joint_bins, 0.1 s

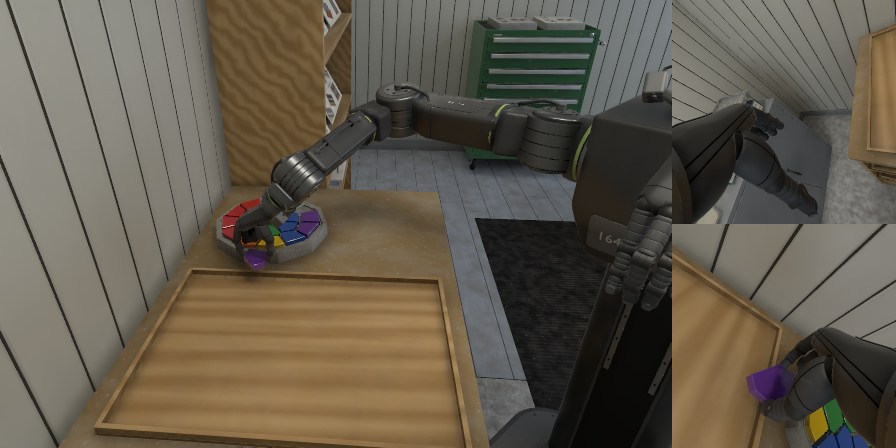R joints 97 85 -108 99 50 -70 82, 482 -561 72, 1 -2 -100, 53 -85 2, 29, tips 13 9 104, 13 64 105, 5 37 53, -8 34 48, -18 35 43. L joints 154 29 -114 120 107 -70 84, 409 43 340, 0 0 -100, -100 0 0, 81, tips 13 10 103, 18 -89 104, 3 -90 105, -11 -90 102, -24 -88 86. Torso joints 665. Base. Camera 838 131 586, -54 -67 -51, -77 64 -1

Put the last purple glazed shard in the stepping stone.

125 148 131 129 143 153 82 43 128 128 128 128 128 128 128 128 128 128 128 128 128 128 128 128 128 128 128 128 128 128 255 128 128 128 128 128 128 128 128 128 128 128 128 128 128 128 128 128 128 128
